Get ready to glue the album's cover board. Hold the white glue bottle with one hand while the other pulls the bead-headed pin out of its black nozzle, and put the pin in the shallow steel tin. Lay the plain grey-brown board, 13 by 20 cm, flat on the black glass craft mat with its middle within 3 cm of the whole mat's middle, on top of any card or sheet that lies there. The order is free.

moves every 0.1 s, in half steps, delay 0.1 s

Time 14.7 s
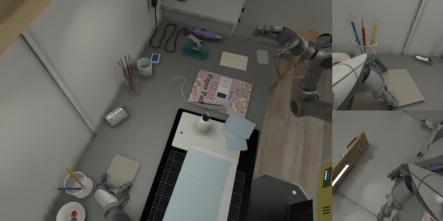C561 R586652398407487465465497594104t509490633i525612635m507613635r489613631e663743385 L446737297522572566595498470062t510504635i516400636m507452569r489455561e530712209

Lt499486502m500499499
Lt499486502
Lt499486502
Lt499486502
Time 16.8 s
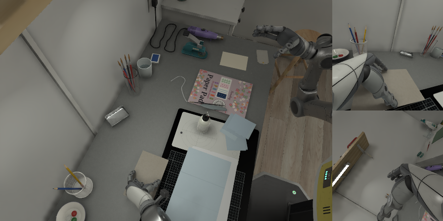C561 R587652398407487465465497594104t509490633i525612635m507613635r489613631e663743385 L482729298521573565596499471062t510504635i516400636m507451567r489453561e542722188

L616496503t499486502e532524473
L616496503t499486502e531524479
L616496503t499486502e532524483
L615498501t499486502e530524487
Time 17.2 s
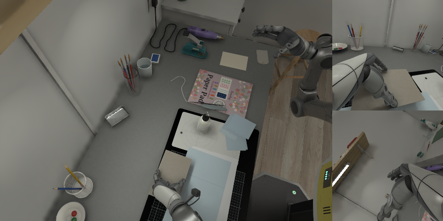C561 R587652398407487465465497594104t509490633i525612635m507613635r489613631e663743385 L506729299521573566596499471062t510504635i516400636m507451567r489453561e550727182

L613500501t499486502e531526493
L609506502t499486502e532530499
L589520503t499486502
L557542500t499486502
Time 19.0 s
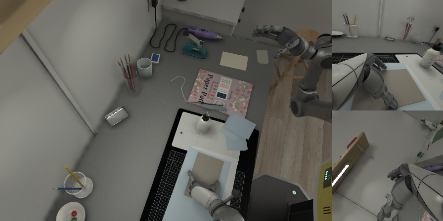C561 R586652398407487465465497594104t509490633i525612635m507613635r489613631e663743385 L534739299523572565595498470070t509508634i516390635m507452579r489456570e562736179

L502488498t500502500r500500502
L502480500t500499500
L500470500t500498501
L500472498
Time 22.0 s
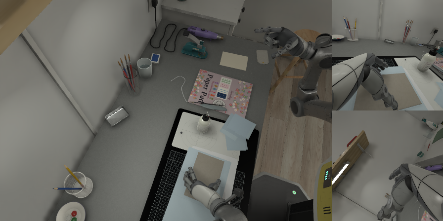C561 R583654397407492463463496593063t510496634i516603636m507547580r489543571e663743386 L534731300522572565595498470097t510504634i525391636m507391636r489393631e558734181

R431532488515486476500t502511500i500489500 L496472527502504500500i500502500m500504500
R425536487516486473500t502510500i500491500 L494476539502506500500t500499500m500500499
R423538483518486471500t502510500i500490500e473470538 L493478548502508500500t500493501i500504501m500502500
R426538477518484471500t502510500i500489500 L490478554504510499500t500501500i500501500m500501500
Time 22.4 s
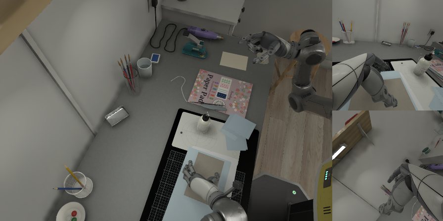C561 R568661393412513453452493588044t512508634i516590636m507547580r489543571e659737392 L534726305524572565594498467092t510501634i525394636m507394635r489394631e553733188

R520492511493504507500t502510500i500489500 L495510497498500498500t500498500i500499500
R554474520487512520500t502510500i500489500 L498508498t500495500i500501500m500502500
Rt501509500i500489500 Lt500488501i500505501m500504500
Rt501507500i500494500 Lt500488501i500507501m500504500
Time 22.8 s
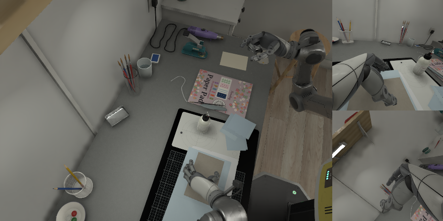C561 R571660395411508455455493589025t514521634i516576636m507547580r489543571e660738391 L534727305525572564594497467083t511495635i525396636m507397635r489394631e553732187

R495498495t501507500i500495500 L497500496t499492500i500506500
R497498494t499499500i500497499 L498500498t498512499i500497499m500497500
Rt500505499i501490498m500500499r500500499
Rt500500501i500499500m499500500r500501500
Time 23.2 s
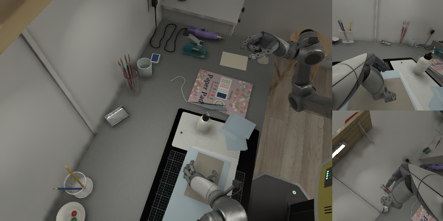C561 R571660395411508455455493589018t514524634i517570635m507547580r489543571e660739391 L534728305525572564594497467086t510499635i525397636m507397635r489394631e553732187

Rt501504500
Rt499500500i500503500m500500501r500500501
Rt500503500i499502500 Le478474485
Le457442472
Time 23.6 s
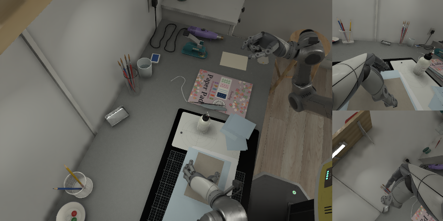C561 R571661395411508455455493589015t515527634i517570635m507547580r489544572e660739391 L534728305525573564594497467091t510503634i525396636m507396635r489394631e553732187

R497498496 L500500498
hold
Ri500501500
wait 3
R497490496e500492500 L499490496e500490502
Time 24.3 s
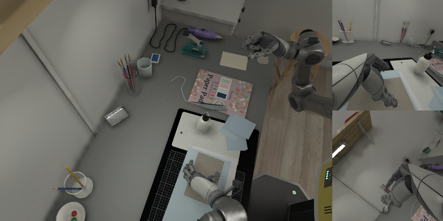C561 R571661395411508455455493589014t515529634i516572635m507547580r489543572e660739391 L534728305525573564594497467091t510503634i525396636m507396635r489394631e553732187

R497474496e500476500 L499476496e500476502
R501462496e502464498 L500462498e498462502
R506462497e503464495 L504462499e500462502
R506474499e501476496 L504474499e502474500
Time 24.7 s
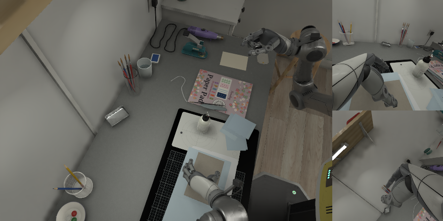C561 R570654395411508455455493589014t515529634i516572635m507547580r489543572e660732391 L533722305525572564594497467091t510503634i525396636m507396635r489394631e552726187

hold
hold
L500498498
hold
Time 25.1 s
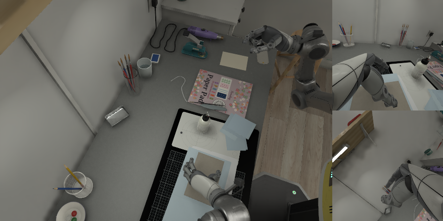C561 R570653395411508455454494589014t515529634i516572635m507547580r489543572e661731391 L533721305525572564594497467091t510503634i525396636m507396635r489394631e553724187

hold
Le491488495
Le471464482
Le455442472
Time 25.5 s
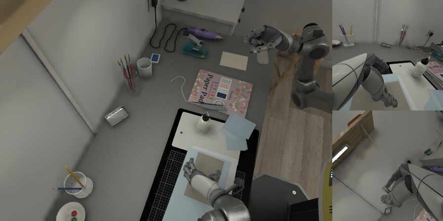C561 R571653395411508455455493589014t515529634i516572635m507547580r489543572e661731391 L533721305525572564594497467091t510503634i525396636m507396635r489394631e550721185

Le453432473
Le463442479
hold
hold
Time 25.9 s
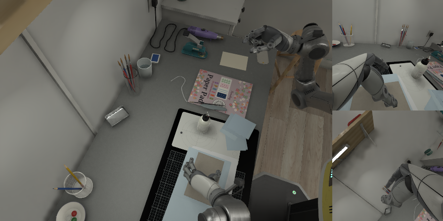C561 R570653395411508455455493589014t515529634i516572635m507547580r489543572e661731391 L533721305525572564594497467091t510503634i525396636m507396635r489394631e543710181

hold
R486512490505496493500 L500498512500502500500
R469526480510492484500 L496496529502504500500
R454540475513488478500 L494494541502508500500
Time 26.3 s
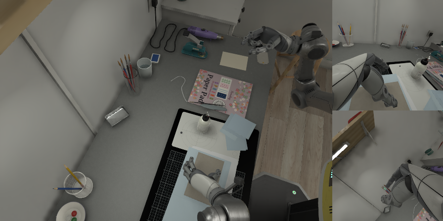C561 R567656393413514453452493587014t515529634i516572635m507547580r489543572e660730392 L533720308526572564594497466091t510503634i525396636m507396635r489394631e542711184

R447546471517486475500 L493494546502508502500
R447550468518484473500 L492492552504508501500
R452550461518484471500e476472528 L492494554504508501500
R459552456520484469500e474470528 L492492556504510501500
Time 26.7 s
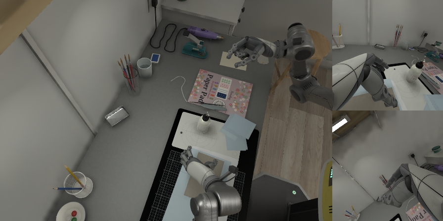C561 R556668386423536447441493580014t515529634i516572635m507547580r489543572e657725398 L531719319530571564591498460091t510503634i525396636m507396635r489394631e538711193

R464552451520484471500 L492492554506510499500
R476552447520484471500 L493492548504508499500
R484550444518484471500 L492494544504506501500
R490544447516486473500 L495494537504506501500
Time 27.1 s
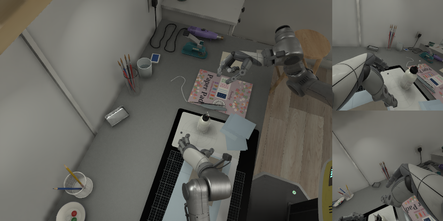C561 R551680376440558446431496572014t515529634i516572635m507547580r489543572e652719403 L529718330534569564589499454091t510503634i525396636m507396635r489394631e534710203

R491536455515488478500e470480515 L495494531
R494528462511490482500e471488508 L496494525502504500500
R496520472508492487500 L497496519
R500510484 L499498508
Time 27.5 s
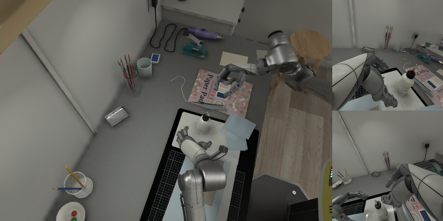C561 R550688368452570447426500567014t515529634i516572635m507547580r489543572e647715405 L528717336536569563587499451091t510503634i525396636m507396635r489394631e533709208

R501502494
hold
hold
L502498498
hold
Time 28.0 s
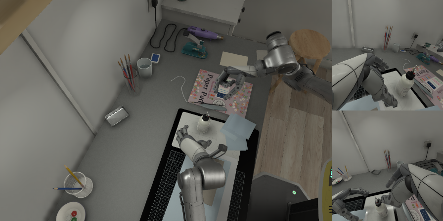C561 R550688367453571447425500566014t515529634i516572635m507547580r489543572e647715406 L528717337536568563587500451091t510503634i525396636m507396635r489394631e533709208

R501496496
hold
hold
hold
R499502494 L511510517t500498500i500502500m500504500r500503500
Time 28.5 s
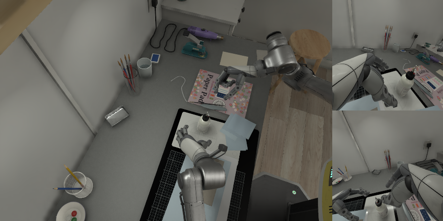C561 R550688367453571447425500566014t515529634i516572635m507547580r489543572e647715406 L528717337536568563587500451091t510503634i525396636m507396635r489394631e533709208

R495508491 L521524535502502500500t501495500i500505500m500507500r500507500
R492512489 L528532550t501492500i500508500m500510500r500510500
R492514489 L530534552t502491500i500510500m500511500r500511500
R492514489 L530530550t502491500i500510500m500511500r500511500
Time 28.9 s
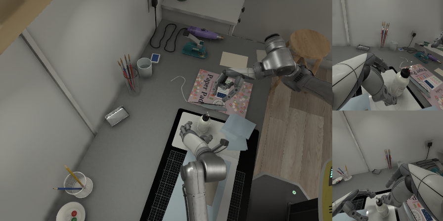C561 R548691366453571447425500566014t515529634i516572635m507547580r489543572e646716404 L533724346537568563587500450074t511495634i525404636m507406635r489404631e535713217

R492514487 L527524543t502491500i500510500m500511500r500511500e519524546
R490514487 L521516535t502491500i500510500m500511500r500511500
R490514487 L518514526t502491500i500510500m500510500r500511500
R492512489 L510506513t502490500i500506500m500505500r500505500
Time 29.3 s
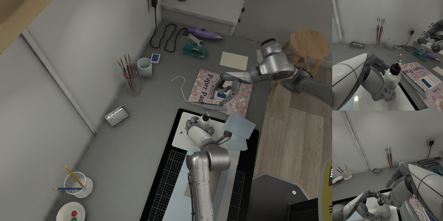C561 R546694363453571447425500566014t515529634i516572635m507547580r489543572e645718403 L538728355537568564587500450051t513484634i525417636m506419635r489418631e538717225

R492512489 L505500503500500502500t501491500i500506500m500499500r500504500
R493510491 L502498498t500497499i500503499m500502499r500504500
R495508491 Lt500488497i500509498m500507498
R495508493 Lt501478494i499515496m500511497r500503500
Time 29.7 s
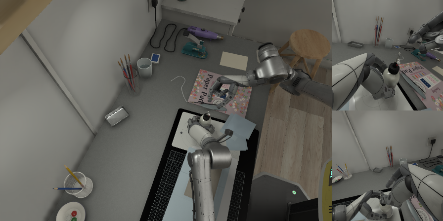C561 R544697362453571447425500566014t515529634i516572635m507547580r489543572e645720401 L538729355536568563587500450045t513481634i525421635m507420635r489424631e538717225

R495506493 Lt502474494i499515497
R497506492 Lt502472493i498516496m500512497r500502500
R497504492 Lt502473494r500503500
Lt502473494
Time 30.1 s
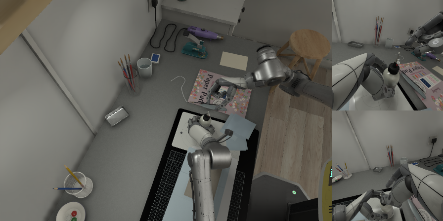C561 R543699361453571447425500566014t515529634i516572635m507547580r489543572e645721401 L538729355536568563587500450042t514480634i525422635m507421635r489426631e538717225

Lt502474494
Lt501475495i499514497m499510498
Lt501477495i499513497r500504499
R501500496t500502500i500499500 Lt501479496i499512498r500503499
R499506492t501506500i500496500e495510491 Lt501480496m500509498
R494512487e494514487 Lt501481496i499511498
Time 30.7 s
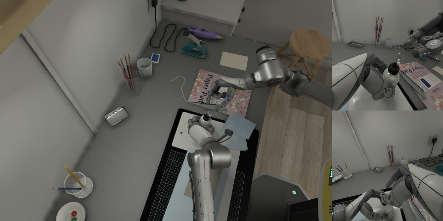C561 R543699360453571447425500566011t515531634i516571635m507547580r489543572e644721400 L538729355536568563587500450043t513481634i525422635m506422635r489428631e538717225

R492516485502500500500i500496500e494512487 Lt500482497i499510498m500508498r500501500
R491518483t500504499i500497499r500500499 Lt500483497
R492516485t501511497i502490497m500500497r500500497 Lt500484497i499509498
R492514487t500500499i500501500m499500500r500500499 Lt500484497m500507498
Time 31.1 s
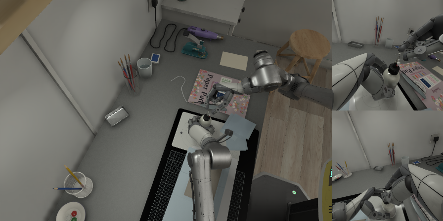C561 R541703358453571447425500566002t517538634i517565634m507547580r489543571e643724397 L538729355536568563587500450043t513481634i525422635m506422635r489428631e538717225

Rt500504499i501496499m500500499 Lt500484497
Rt500507498i501493498m500500497r500501498 Lt500483497
Rt501514495i502486495r500500497 Lt500482497m500508498
Rt501512496m500500496r500500497 Lt500481497i499510498
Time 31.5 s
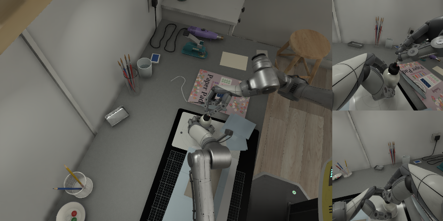C561 R540704357453571447425500566000t518543632i518558633m507547576r489544568e643724397 L538729355536568563587500450043t513481634i525422635m506422635r489428631e538717225

Rt499503499i500498500m500500497r500500497 Lt500481497
R499498496t498496502i499505502m500500497r500500497 Lt500481497
Rt499495502i499506502m500500497r500500497 Lt500482497
Ri499505502m500501497r500501498 Lt500482497
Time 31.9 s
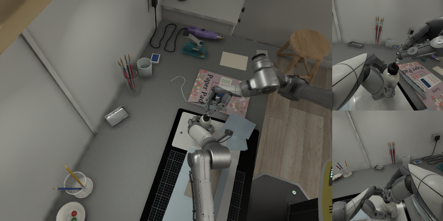C561 R540704357453571448425500566000t517543633i518559633m507547573r489544565e643724397 L538728355536568563587500450043t513481634i525422635m506422635r489428631e538717225

Rm500501499 Lt500482497i499509498
R502498498i500500501m500500501r500501500 Lt500482497
Rt500502499i501497499m500500501 Lt500482497
Rt500504499i501496499m500500499 Lt500482497
Rt500505499i500496499r500501499 Lt500482497
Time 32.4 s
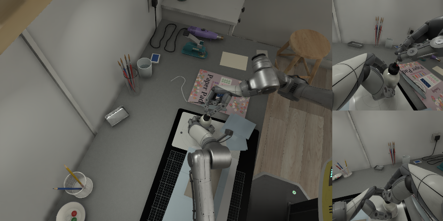C561 R540704357453571447425500566000t517543633i518560634m507548571r489545564e643724397 L538728355536568563587500450043t513481634i525422635m507422635r489428631e538717225

Rt500501500i499500500 Lt500482497
Lt499482497
Rt499501500i500499500 Lt499482497
Rt500502500m500500501r500499501 Lt499482497
Lt499482497
Rt500503499i500498499 Lt499482497
Rt500503499i501497499 Lt499482497
Rt500503499m500500499r500500499 Lt499482497
Rt500503499 Lt499482497
Ri500497499r500501499 Lt499482497
Rt500504499 Lt499482497
Rt500504499m500500499 Lt499482497
Rt500504499 Lt499482497
Rt500502500i500499500 Lt499482497
Rt500499500i501500500m500500501 Lt499482497
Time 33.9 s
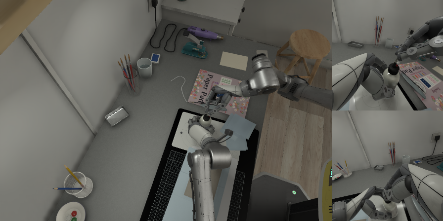C561 R540704357453571447425500566000t517542634i518560634m507548571r489546563e643724397 L538728355536568563587500450043t513481634i525422635m507422635r489428631e538717225

Ri500501500 Lt499482497
Rt500499500 Lt499482497
Rt500499500i499501500 Lt499482497
Rt500498500i500502500 Lt499482497
Rt499493500i499506500m500500501r500499501 Lt499482497
Rt499491500i499508500m500500502r500498504 Lt499482497
Ri499508501m499501504r500499506 Lt498482497
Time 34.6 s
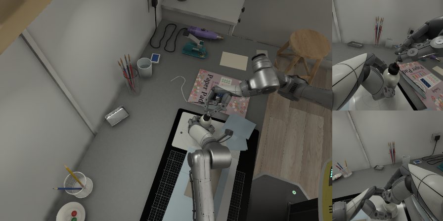C561 R540704357453571448425500566004t516536634i517565634m507548572r489545564e643724397 L538728355536568563587500450043t513481634i525422635m507422635r489428631e538717225

Rt499495501i499505501m499501504r500499506 Lt498482497
Rm500500502r500499504 Lt498482497
Rm500500502r500499503 Lt498482497
Rt500499500i500501500m500500502 Lt498482497
Lt498482497
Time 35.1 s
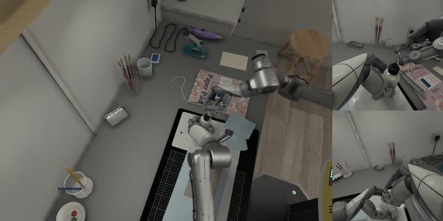C561 R540704357453571447425500566013t515531634i517571635m507548577r489543571e643724397 L538728355536568563587500450043t513481634i525422635m507422635r489428631e538717225

Rm500500502 Lt498482497
R499498496 Lt498482497
R499498494 Lt498482497
Rm500499501 Lt498482497
Rm500499501 Lt498482497
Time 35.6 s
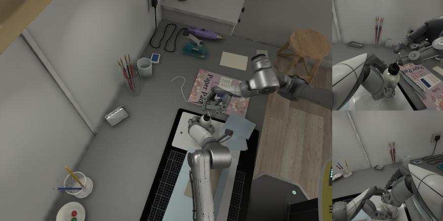C561 R540704356453571447425500566013t515530634i517571635m507548579r489543571e643724397 L538728355536568563587500450043t513481634i525422635m507422635r489428631e538717225

Rm500499501 Lt498482497
Rm500500501 Lt498482497
Rm500500501 Lt498482497
Lt498482497
Rt501504500i500497500 Lt498482497
Rt501505500i500496500 Lt498482497
Ri500495500 Lt498482497
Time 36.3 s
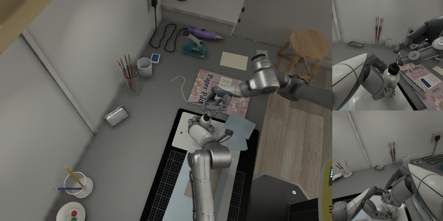C561 R540704356453571447425500566010t516532634i517570635m507547580r489543571e643724397 L538728355536568563587500450043t513481634i525422635m507422635r489428631e538717225

Rt501504500i500495500 Lt498482497
Rt500504500i500495500 Lt498482497
Rt501504500i501495500 Lt498482497
Rt501504500i501495500 Lt497482497
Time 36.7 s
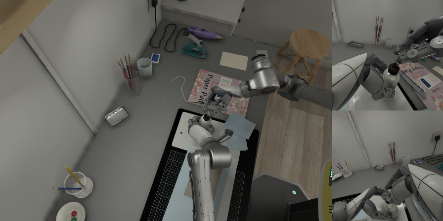C561 R540704356453571447425500566002t516538634i517564636m507547580r489543571e643724397 L538728355536568563587500450043t513481634i525422635m507422635r489428631e538717225

Rt501504500i501495500 Lt497482497
Rt500504500i500495500 Lt497482497
Rt500504500i500495500 Lt497482497
Rt500501499i500497499 Lt497482497
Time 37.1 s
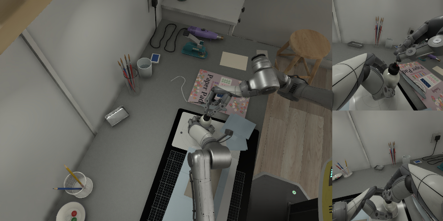C561 R540704356453571447425500566000t517541635i517559636m507547580r489543571e643724397 L538728355536568563587500450043t513481634i525422635m507422635r489428631e538717225

Rt500506498i501493497m500500498r500501498 Lt497482497i500508499
Rt501508497i502491496m500500496r500500497 Lt497482497
Rt501510497i501495497r500500497 Lt497482497
Rt501511497m500500497r500500497 Lt497483497
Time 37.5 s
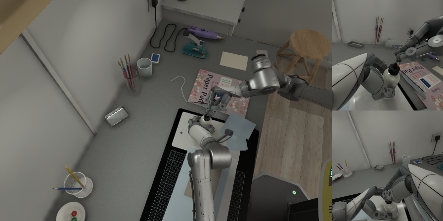C561 R540704356453571448425500566000t517540635i518554635m507547577r489544569e643724397 L538728355536568563587500450043t513481634i525423636m507422635r489428631e538717225

Rt501507498i500500499m500500497r500500497 Lt497484497i499507499m500507498
Rt500503499i500500499m500500497r500500497 Lt497486497
Rt499501500m500500497r500501498 Lt497486497i499506498
Lt497487497
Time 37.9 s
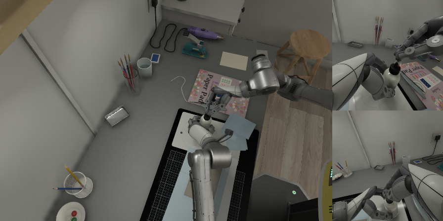C561 R540704356453571447425500566000t517543634i518557635m507547573r489544565e643725397 L538728355536568563587500450043t513482634i525422636m507422635r489428631e538717226

Rt500501500i500499500m500500501 Lt497486497
Ri500500501r500499501 Lt497483497i499508499
Rt500500499 Lt498478496i499510498m499508498
Ri500501500 Lt498476495i499511498m499509497r500501500
Rt500499499 Lt498476495i498512497m500510497
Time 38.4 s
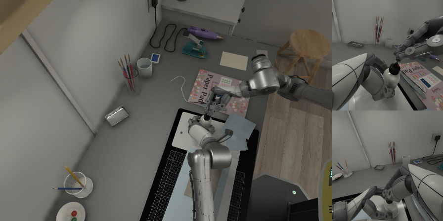C561 R540704356453571447425500566000t517542634i518558636m507547574r489543566e643724397 L538729355536568563587500450043t513481634i525422636m506422635r489428631e538717226

Rt500499500i500502499 Lt498478495
Rt499495500i499506499r500500501 Lt498479496i499511498
Rt498489500i498512499m500500502r500500503 Lt498479496
Rt498487500i498512500r500500504 Lt498480496i499510498r501502500
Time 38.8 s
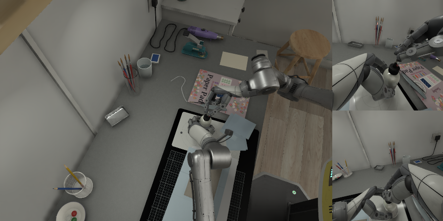C561 R540704356453571448425500566002t516538634i517563634m507547575r489543567e643724397 L538729355536568563587500450043t513481634i525423636m507422635r489429631e538717225

Rt499492501i499507501m500500502r500500504 Lt498480496m499509498
Rt500498500m500500502 Lt497481497i499509498
Rt500501500m500500502 Lt497482497
Rm500500502r500500501 Lt497482497
R502498500m499500502 Lt497482497i499508499m500508498
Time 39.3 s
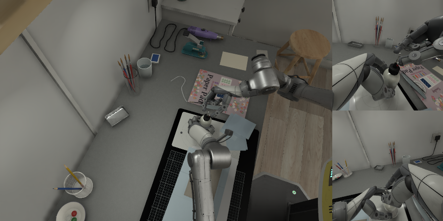C561 R540704356453571448425500566012t515530634i516571635m507547578r489543571e643724397 L538729355536568563587500450043t513482634i525423636m506422635r489429632e538717225

Lt497483497
R502498500m500500502 Lt497483497
Lt497484497i499507498
R502498498m500500501 Lt497485498m500507498r500501500
Lt497486498
